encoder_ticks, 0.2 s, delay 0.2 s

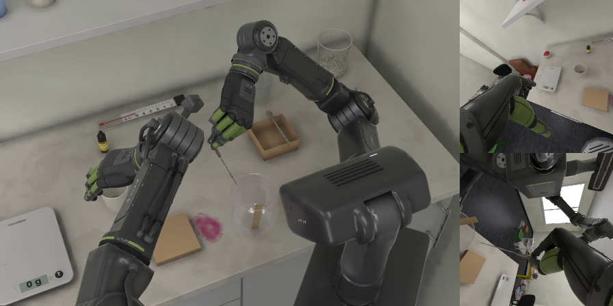R joints 37 67 2 108 135 -94 -93, 360 -277 1209, 48 51 -71, -60 79 16, 0, tips 16 35 125, 17 51 125, 6 45 62, -10 43 56, -22 42 51. L joints 132 9 -91 93 95 -90 84, 423 -60 1275, 0 0 -100, -100 0 0, 96, tips 15 12 123, 21 -106 124, 4 -106 125, -13 -107 122, -28 -104 102. Torso joints 473. Camera 16 501 2148, 25 -61 -75, -93 -37 -1
2464,2806,2074,3274,3589,974,995,0,16,35,125,17,51,125,6,45,62,-10,43,56,-22,42,51,3546,2146,1016,3105,3125,1027,3007,96,15,12,123,21,-106,124,4,-106,125,-13,-107,122,-28,-104,102,473

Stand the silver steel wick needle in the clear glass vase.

2368,2773,2178,3251,3660,880,887,1,18,47,121,18,46,123,6,44,63,-11,42,56,-22,42,51,3546,2146,1015,3105,3124,1027,3007,96,15,12,123,21,-106,124,4,-106,125,-13,-107,122,-28,-104,102,473
